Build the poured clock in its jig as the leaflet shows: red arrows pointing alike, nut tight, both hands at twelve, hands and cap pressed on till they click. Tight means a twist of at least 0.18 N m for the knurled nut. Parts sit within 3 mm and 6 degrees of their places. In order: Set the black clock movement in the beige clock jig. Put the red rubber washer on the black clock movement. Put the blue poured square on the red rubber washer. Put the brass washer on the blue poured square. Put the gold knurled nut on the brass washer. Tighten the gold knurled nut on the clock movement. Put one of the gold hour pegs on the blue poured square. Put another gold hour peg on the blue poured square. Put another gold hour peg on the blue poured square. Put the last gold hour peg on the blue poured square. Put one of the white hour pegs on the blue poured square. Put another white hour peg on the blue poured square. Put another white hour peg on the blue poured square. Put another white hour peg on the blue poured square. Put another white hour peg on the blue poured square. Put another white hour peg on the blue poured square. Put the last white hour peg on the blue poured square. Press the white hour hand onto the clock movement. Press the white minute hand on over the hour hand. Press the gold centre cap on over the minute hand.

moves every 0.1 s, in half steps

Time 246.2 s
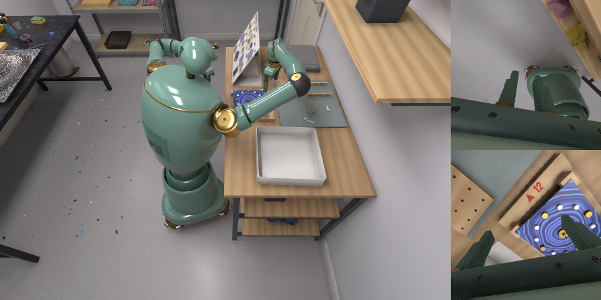C555 R557713508500600500445500417110e569653436 L468747559500600499557499418025e396691575

R503500499500500500460
R519502495501498498460
R542504491500494496460
R572510487499488491460 L500500500
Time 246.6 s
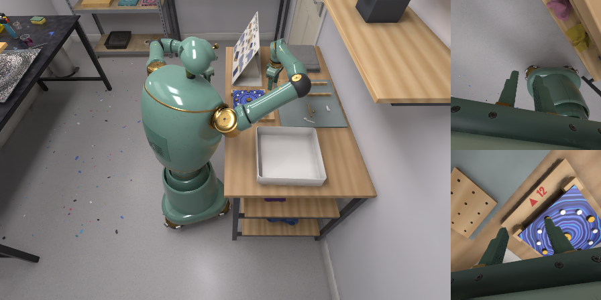C555 R562713507501600500446501416059e570653435 L468747559500600499557499418025e397692575

R594516485499484487470
R613522480499478480500
R628526475499474476500
R635528473498470473500
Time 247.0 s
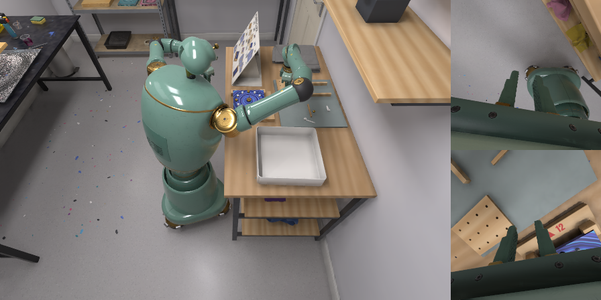C555 R585718504514599501460506408029e572656431 L468747559500600499557499418025e397692575

R638530472494468472500
R639530473492468471500
R636528471492470471500
R631526472491472473500
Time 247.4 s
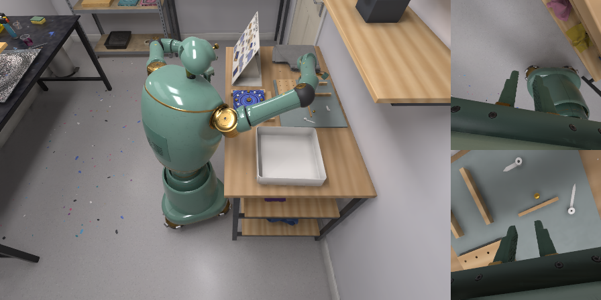C555 R614724498532595501483507402029e574661429 L468747559500600499557499418025e396692575

R620524474492476476500
R606522477493480478500
R594522479494482483500
R575520484495486485500
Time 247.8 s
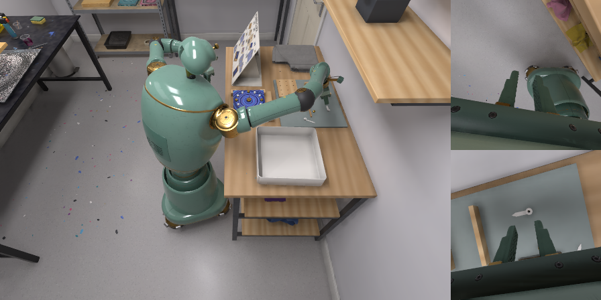C555 R637729493545590502500502400029e576668430 L468747559500600499557499418025e396692575

R558520488496492488500
R537520493497494492500
R520520497
R506512500
